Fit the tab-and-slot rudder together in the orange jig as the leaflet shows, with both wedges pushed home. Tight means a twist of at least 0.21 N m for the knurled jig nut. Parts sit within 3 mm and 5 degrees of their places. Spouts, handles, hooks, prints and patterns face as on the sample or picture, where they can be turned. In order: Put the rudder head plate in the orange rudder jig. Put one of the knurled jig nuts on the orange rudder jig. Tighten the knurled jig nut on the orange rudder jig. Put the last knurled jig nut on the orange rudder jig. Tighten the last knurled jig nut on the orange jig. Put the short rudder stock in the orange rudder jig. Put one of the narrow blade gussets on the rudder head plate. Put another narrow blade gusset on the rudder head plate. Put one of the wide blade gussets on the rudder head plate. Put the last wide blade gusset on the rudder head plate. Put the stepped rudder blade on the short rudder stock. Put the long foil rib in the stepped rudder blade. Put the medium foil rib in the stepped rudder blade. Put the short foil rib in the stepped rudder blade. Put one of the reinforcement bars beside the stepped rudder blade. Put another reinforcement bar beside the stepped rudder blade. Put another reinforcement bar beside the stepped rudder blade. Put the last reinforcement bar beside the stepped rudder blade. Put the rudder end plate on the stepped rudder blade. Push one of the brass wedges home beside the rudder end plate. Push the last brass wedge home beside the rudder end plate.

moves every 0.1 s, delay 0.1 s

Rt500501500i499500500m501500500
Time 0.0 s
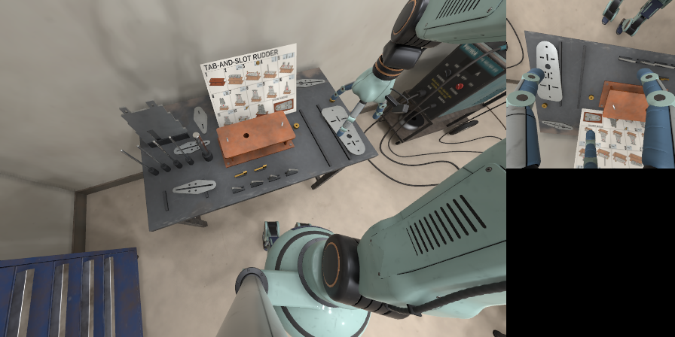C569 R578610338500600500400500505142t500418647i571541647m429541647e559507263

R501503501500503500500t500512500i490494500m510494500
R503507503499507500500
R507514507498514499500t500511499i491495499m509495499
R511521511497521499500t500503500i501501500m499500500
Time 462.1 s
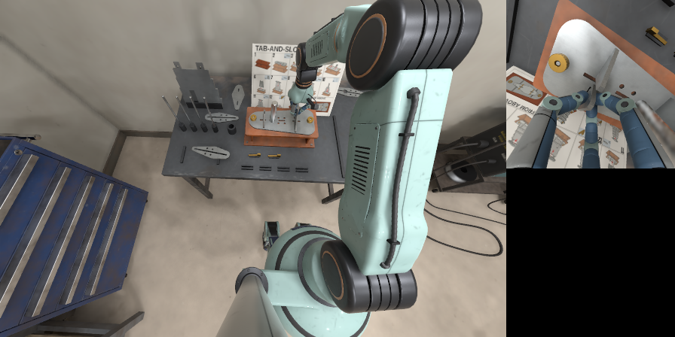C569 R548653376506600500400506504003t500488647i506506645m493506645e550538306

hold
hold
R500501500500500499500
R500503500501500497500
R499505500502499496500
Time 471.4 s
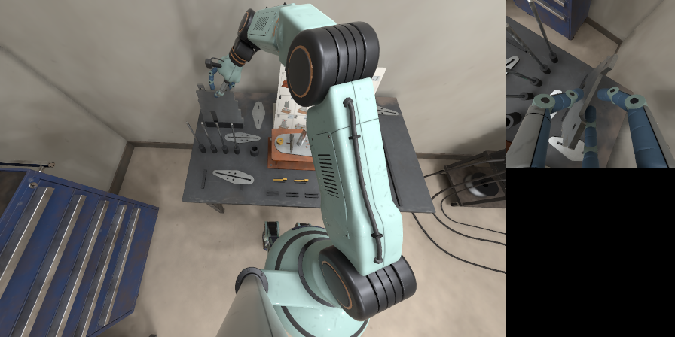C569 R465631382443582495499505600025t500480647i517511646m482510647e529548309

R500513500
R500507500
hold
R500500500
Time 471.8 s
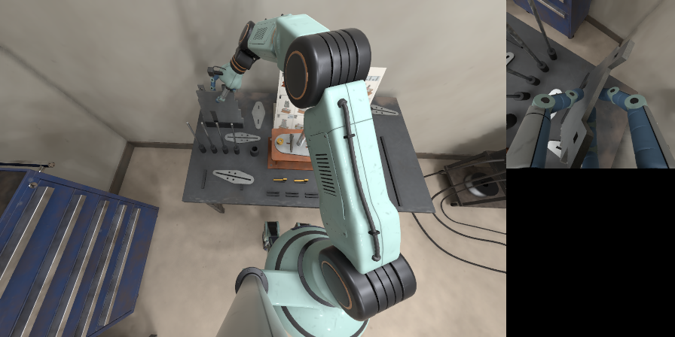C569 R465637382443582495499505600025t500480647i517511646m482510647e529550310

hold
Rt500505500i496497500m504497500
hold
Rt500505500m504497500
Rt500505500i496498500m505497500
Rt500505500i496498500m505498500
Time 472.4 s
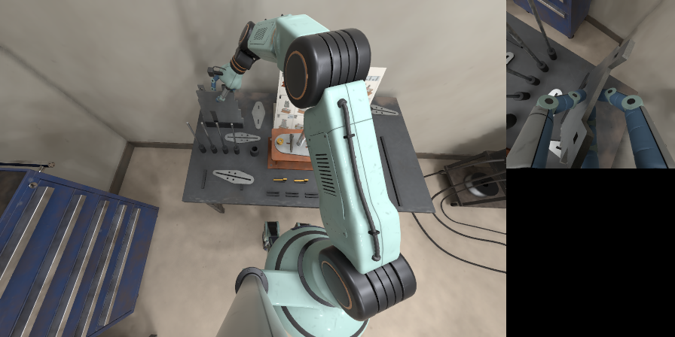C569 R465637382443582495499505600016t500484647i514508646m486508647e529551310

Rt500501500i496498500m505498500
Ri496497500m500500499
Ri495497500
Ri495497500
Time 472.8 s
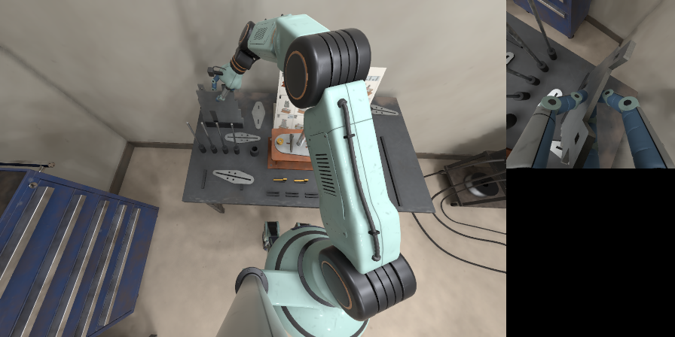C569 R465637382443582495499505600010t500486647i511507647m490507647e529550310

Ri495497499m499500500
Rt500507497i492495495m506496497
Rt500521488i477485481m523487484
Rt500532478i466479464m534480468
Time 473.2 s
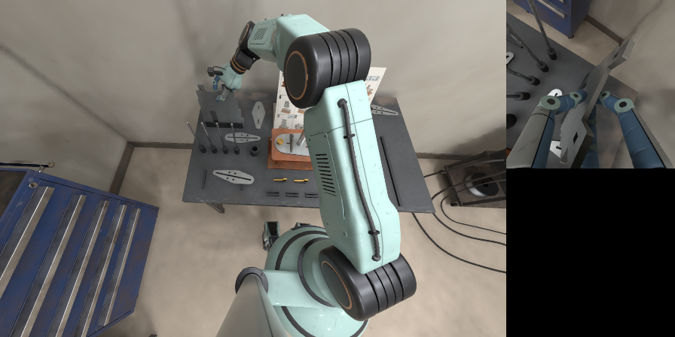C569 R465637382443582495499505600007t500485647i506505647m489506646e529550310

Rt500534475i465478460m535480464
Rm533480465
Rm533480466
Rt500532476
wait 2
